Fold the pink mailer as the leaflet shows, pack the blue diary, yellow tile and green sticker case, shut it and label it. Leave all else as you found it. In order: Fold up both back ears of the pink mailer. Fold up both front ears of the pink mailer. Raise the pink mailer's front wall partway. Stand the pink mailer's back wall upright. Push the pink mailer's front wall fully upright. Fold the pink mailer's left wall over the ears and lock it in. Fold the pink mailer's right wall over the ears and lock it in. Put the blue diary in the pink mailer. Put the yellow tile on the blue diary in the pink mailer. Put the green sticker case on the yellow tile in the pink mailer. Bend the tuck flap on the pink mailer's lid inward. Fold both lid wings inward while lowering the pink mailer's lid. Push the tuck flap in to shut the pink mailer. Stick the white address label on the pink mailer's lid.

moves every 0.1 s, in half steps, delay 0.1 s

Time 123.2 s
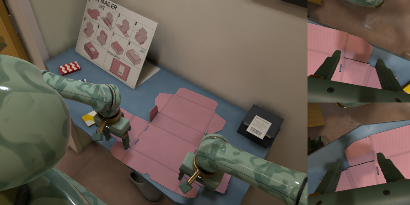C548 R533684329492600505415491552070e579600275 L471682367508600495415510552070e396626385

R498528502 L500528498500500500500
R500514498 L498512498
L500506500
hold
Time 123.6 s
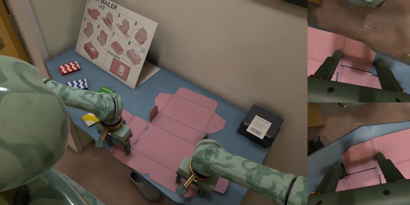C548 R532690330493600505415492551070e577604277 L471689367508600496415509552069e396630383

hold
R490510504 L510506492
R480506509 L518506489
R480504509 L518504487
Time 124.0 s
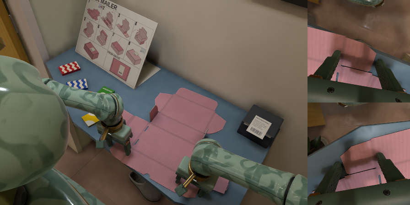C548 R532690330494600504415493551072e577604278 L472689367507600497415508552071e397630383

R486502508 L512500492
R490494506 L508494494
R490486506 L508486494
R488474506 L510474490
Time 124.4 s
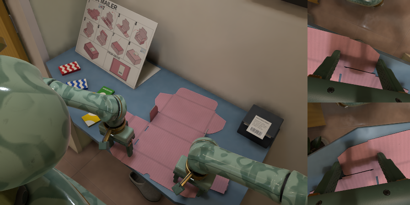C548 R530690330494600503415494552072e576604280 L473689366506600497414507551072e399630384

R484466505 L512466488
R480466509 L519464485
R474468513 L525466483
R467470519 L531470479
